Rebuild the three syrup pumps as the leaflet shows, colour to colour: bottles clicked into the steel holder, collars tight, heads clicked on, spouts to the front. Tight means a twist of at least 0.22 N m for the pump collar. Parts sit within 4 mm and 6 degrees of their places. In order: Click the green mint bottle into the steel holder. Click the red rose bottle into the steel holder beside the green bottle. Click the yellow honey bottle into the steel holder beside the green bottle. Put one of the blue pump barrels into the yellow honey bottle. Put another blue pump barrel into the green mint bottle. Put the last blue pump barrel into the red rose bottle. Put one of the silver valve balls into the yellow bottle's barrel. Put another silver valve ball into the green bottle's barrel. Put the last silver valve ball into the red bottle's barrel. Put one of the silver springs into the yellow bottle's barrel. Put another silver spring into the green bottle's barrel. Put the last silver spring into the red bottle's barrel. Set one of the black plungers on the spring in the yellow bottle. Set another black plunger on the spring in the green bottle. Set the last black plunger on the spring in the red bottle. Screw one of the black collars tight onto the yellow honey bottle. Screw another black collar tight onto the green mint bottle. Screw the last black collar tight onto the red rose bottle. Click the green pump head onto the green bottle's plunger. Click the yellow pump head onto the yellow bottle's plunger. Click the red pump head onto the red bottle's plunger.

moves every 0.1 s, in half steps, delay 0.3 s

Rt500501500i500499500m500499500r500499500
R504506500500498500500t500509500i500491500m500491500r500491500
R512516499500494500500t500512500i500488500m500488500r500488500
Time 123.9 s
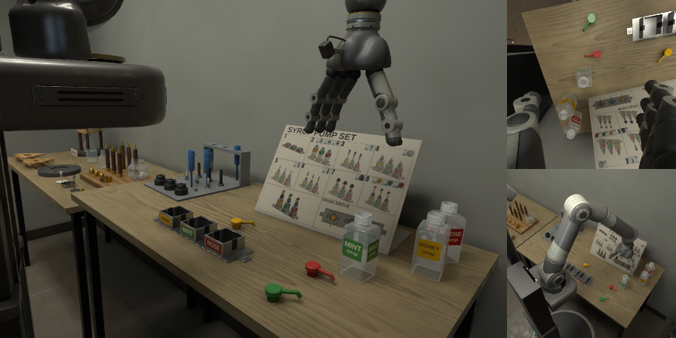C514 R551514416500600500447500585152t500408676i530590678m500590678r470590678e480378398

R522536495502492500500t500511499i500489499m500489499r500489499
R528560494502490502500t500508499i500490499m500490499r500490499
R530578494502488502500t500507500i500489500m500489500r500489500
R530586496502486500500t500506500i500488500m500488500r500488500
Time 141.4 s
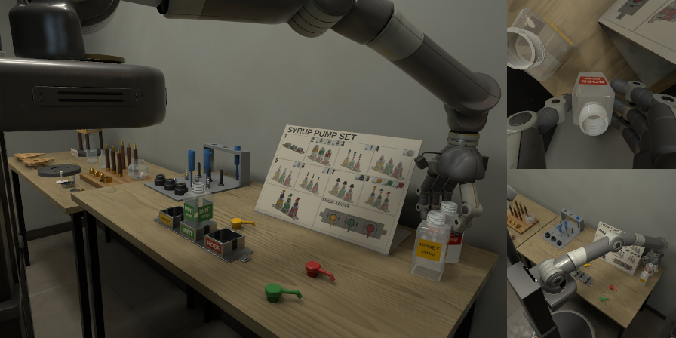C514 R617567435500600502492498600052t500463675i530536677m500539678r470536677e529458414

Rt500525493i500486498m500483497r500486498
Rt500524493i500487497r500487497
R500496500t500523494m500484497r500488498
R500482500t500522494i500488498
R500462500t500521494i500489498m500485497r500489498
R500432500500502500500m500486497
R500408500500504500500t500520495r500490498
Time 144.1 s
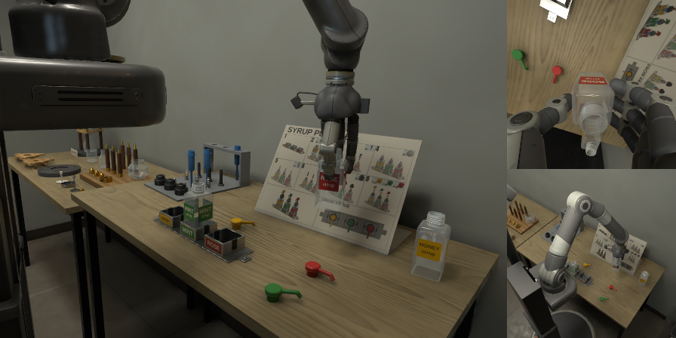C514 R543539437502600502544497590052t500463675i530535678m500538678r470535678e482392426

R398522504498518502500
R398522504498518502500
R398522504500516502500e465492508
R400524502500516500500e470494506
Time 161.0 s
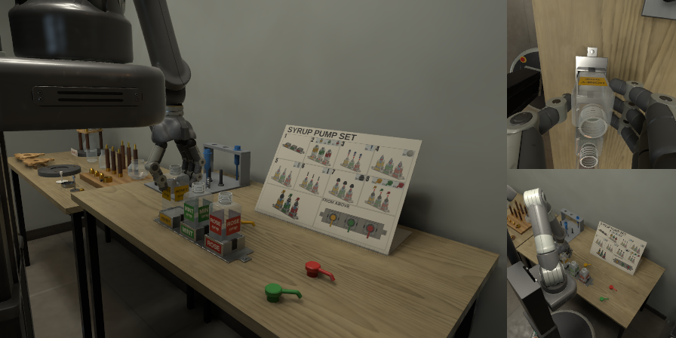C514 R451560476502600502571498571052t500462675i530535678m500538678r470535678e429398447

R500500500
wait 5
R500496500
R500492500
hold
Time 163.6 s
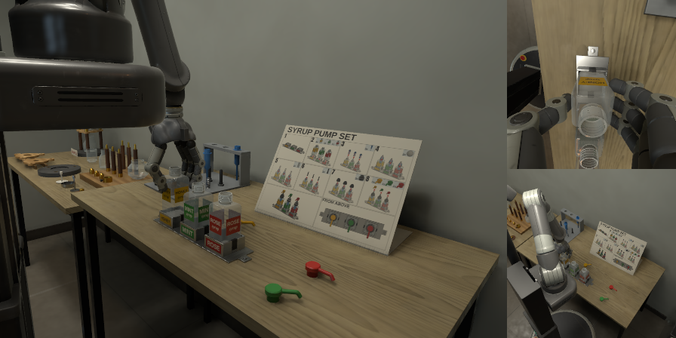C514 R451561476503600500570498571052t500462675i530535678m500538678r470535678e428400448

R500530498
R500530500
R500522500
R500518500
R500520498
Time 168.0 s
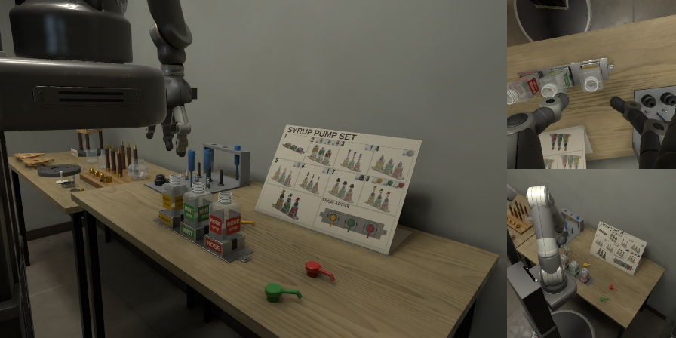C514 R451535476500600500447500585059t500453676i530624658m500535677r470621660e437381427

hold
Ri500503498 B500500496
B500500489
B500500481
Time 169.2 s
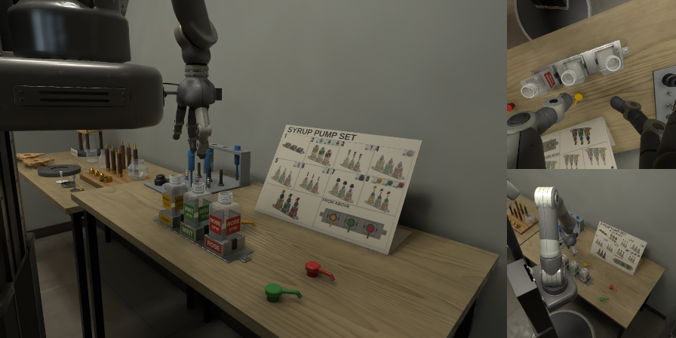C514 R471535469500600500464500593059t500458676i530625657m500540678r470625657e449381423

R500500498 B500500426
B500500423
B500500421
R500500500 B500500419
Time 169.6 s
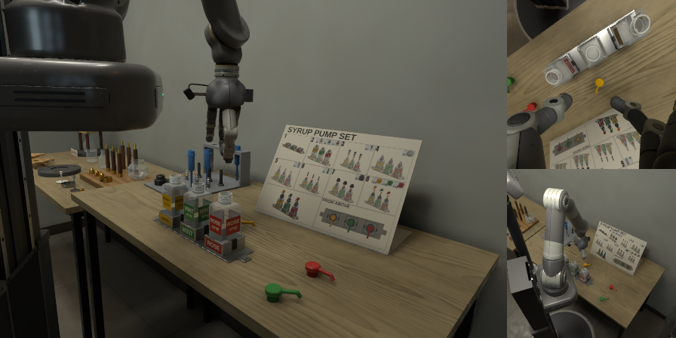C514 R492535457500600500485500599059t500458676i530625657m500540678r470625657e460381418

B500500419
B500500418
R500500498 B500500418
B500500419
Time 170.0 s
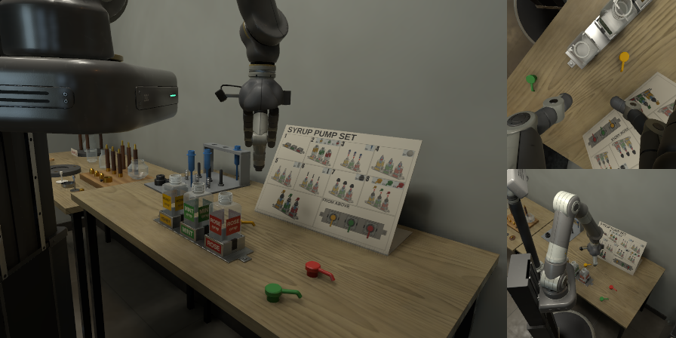C514 R512535439500600500510500600059t500458676i530625657m500540678r470625657e471381408

B500500422
B500500425
B500500428
B500500432
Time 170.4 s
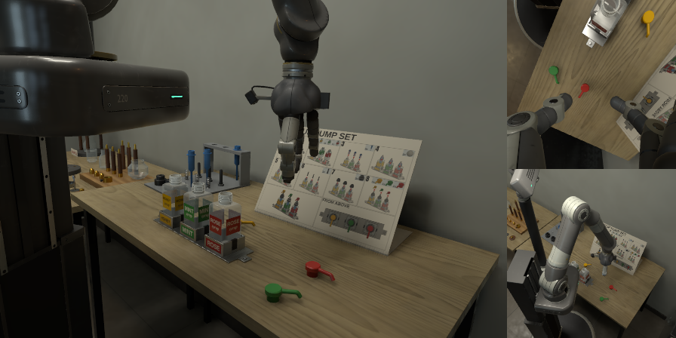C514 R526535416500600500534500594059t500458676i530625657m500540678r470625657e480381396

B500500436
B500500442
R500500502 B500500449
B500500455
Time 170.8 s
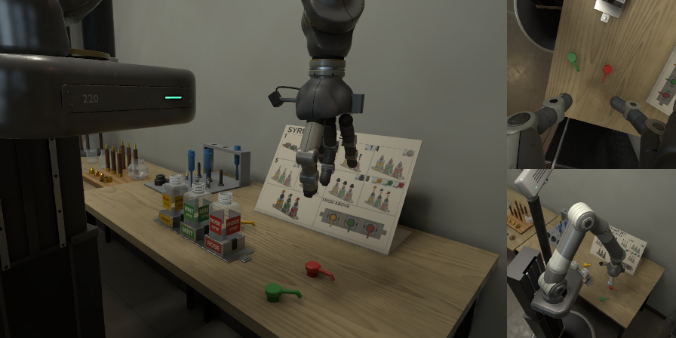C514 R534535393500600500553500585059t500458676i530625657m500540678r470625657e484381384

B500500461
B500500468
B500500476
B500500484
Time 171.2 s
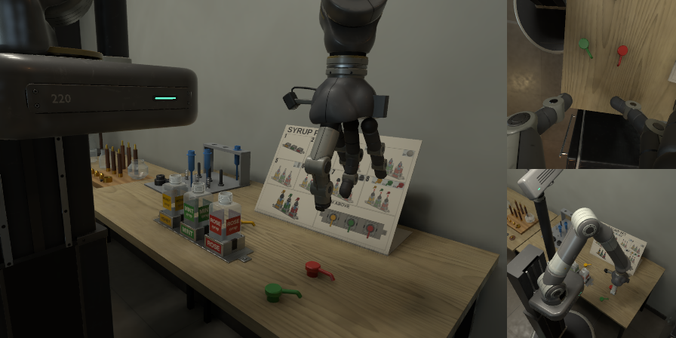C514 R537535378500600500565500576059t500458676i530625657m500540678r470625657e486381376

R500500504 B500500492
B498500498
B490500500
R498498500 B479500501
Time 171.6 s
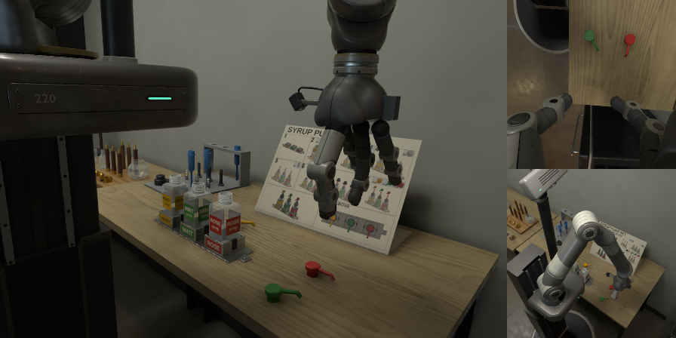C514 R537535373500600500569500573059t500458676i530625657m500540678r470625657e486381373

B468500501
B459500501
B451500501
B445500501
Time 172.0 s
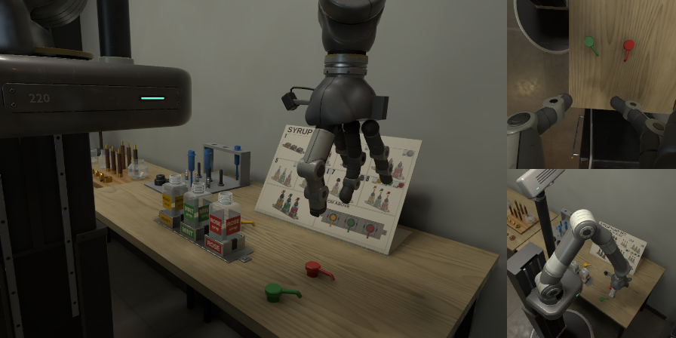C514 R531535378500600500569500573059t500458676i530625657m500540678r470625657e480381379

B439500500
B436500500
B435500501
B435500501
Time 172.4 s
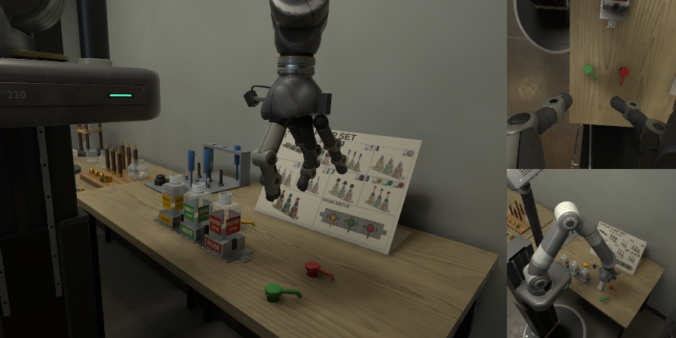C514 R513535395500600500569500573059t500458676i530625657m500540678r470625657e463381396

B438500501
B442500500
B449500500
B456500500
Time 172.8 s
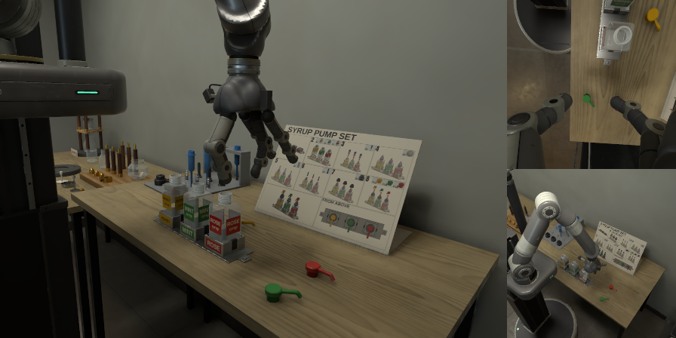C514 R492535415500600500568500573059t500458676i530625657m500540678r470625657e442381415

B466500501
B476500500
B487500500
B496500501
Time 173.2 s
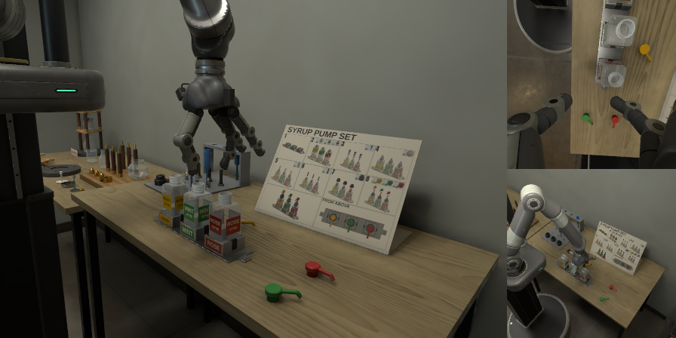C514 R478535429500600500568500573059t500458676i530625657m500540678r470625657e428381429

B500500506
B500500514
B500500523
B500500530
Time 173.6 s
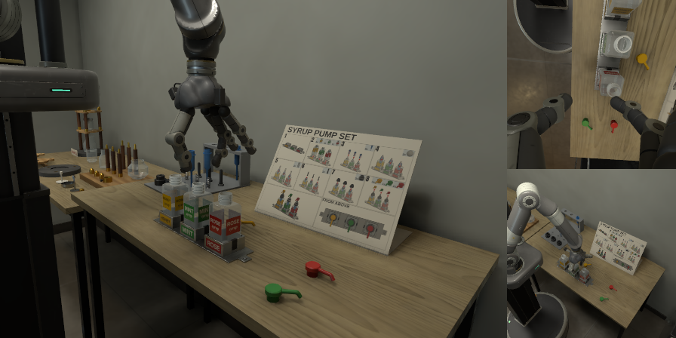C514 R476535431500600500568500573059t500458676i530625657m500540678r470625657e425381431

B501500537
R500500500 B501500544
B500500550
B500500556
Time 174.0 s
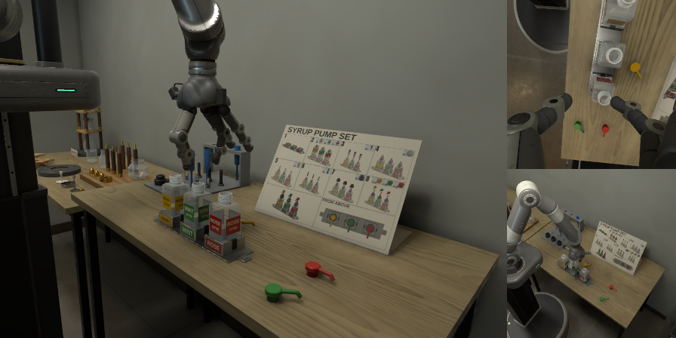C514 R475535441500600500561500579059t500458676i530625657m500540678r470625657e424381437

R498500502 B500500562
B500500567
R500500500 B500500571
B500500574
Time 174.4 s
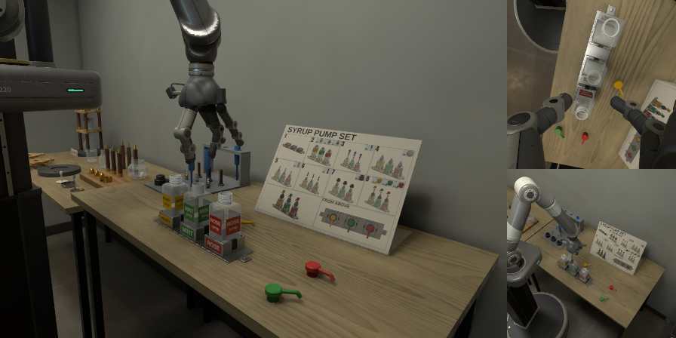C514 R471535460500600500547500588059t500458676i530625657m500540678r470625657e422381446

B500500578
B500500580
B500500581
B500500581
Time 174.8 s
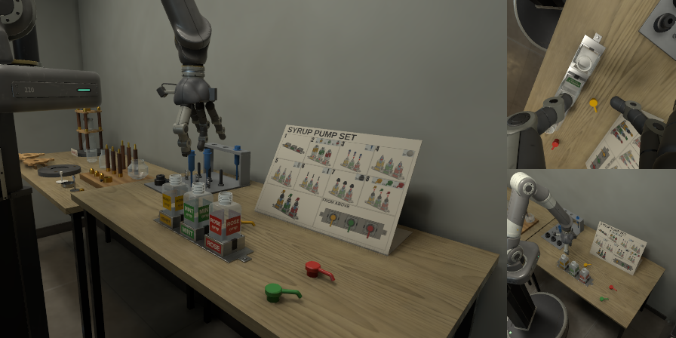C514 R460535482500600500525500597059t500458676i530625657m500540678r470625657e416381459

B500500581
B500500581
B500500580
B500500577
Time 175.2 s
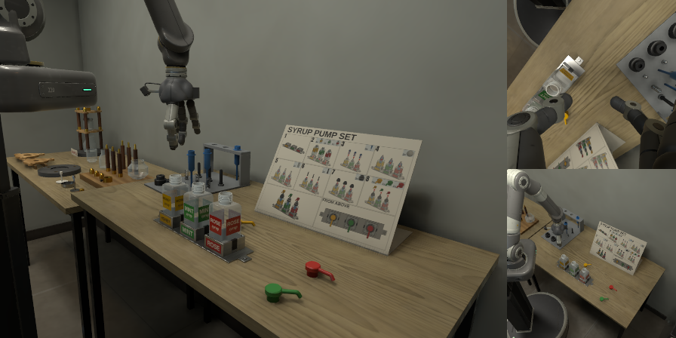C514 R443535504500600500501500600059t500458676i530625657m500540678r470625657e406381470

B500500573
B500500570
B500500566
B500500561
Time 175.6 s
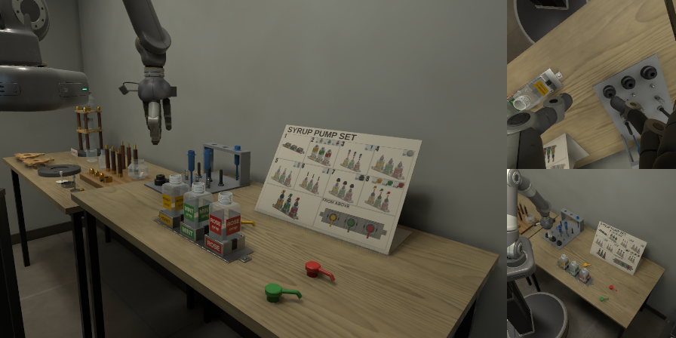C514 R422535520500600500477500597059t500458676i530625657m500540678r470625657e394381478

B500500554
B500500548
B500500542
B500500535
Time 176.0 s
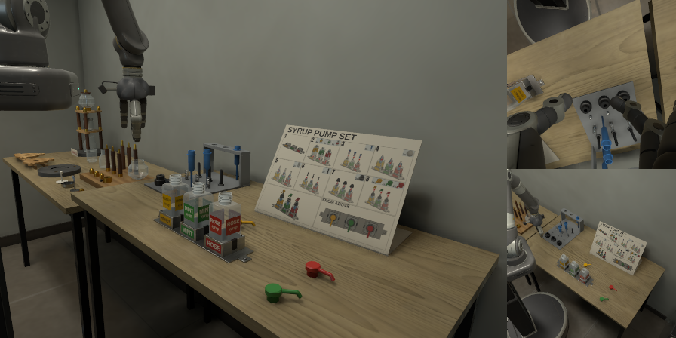C514 R404535529500600500459500591059t500458676i530625657m500540678r470625657e384381482

B500500528
R502500498 B500500520
B500500513
R502500500
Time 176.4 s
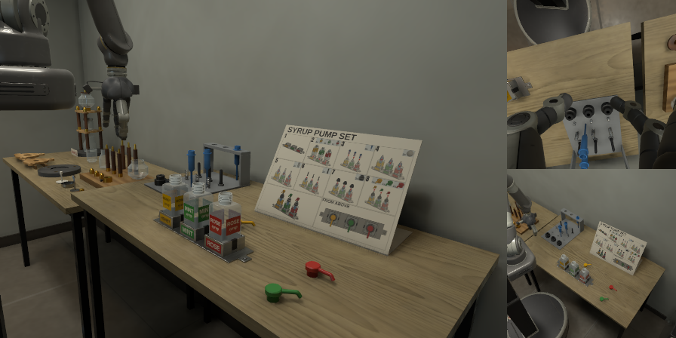C514 R392535533500600500449500586059t500458676i530625657m500540678r470625657e378381484

hold
hold
hold
R516496507t500504500m500495500
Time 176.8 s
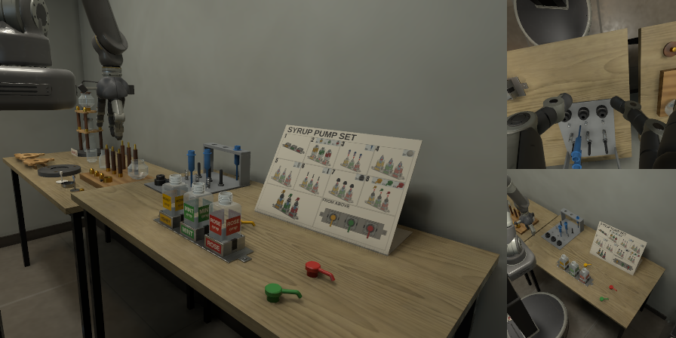C514 R390535533500600500447500585059t500458676i530625657m500540678r470625657e376381484

R537494514t500505500
R563500526502500502500m500495500
R582506535t500505500m500494500
R592510539t500505500m500494500
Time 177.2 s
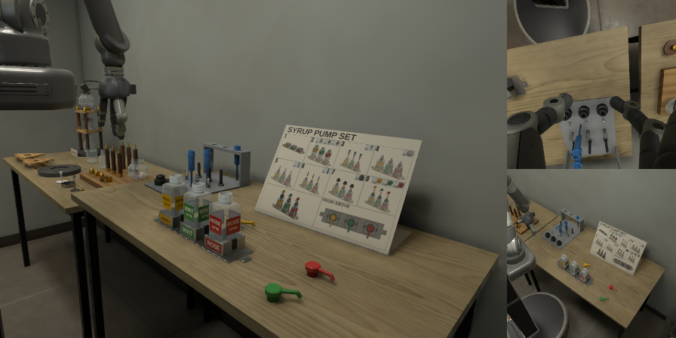C514 R394535535500600500447500585054t500460676i530625657m500537678r470625657e378382485

R596510541502500500500t500505500
R596512541504500500500t500507499i500498501m500490498r500498502
R596512539t500502500i500499500m500499500r500500501e550532529
R596514539502500502500e550536529
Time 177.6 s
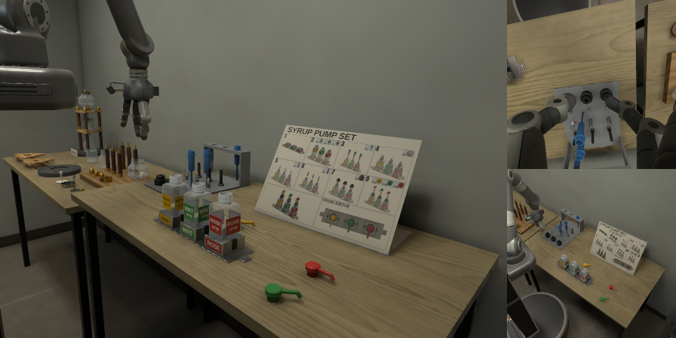C514 R413537543499600501447499585043t500465676i530625657m500531678r470625657e390387491

R596514541504500502500i500502499e555538527
R594516539m500502500
R584518535r500501499
R557522523502500500500
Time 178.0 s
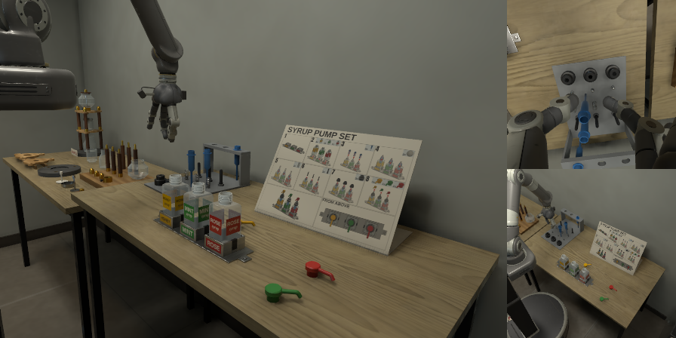C514 R434540553498600503447497585038t500468676i530624657m500529678r470624658e401395498

R529522512
R512512505
hold
hold
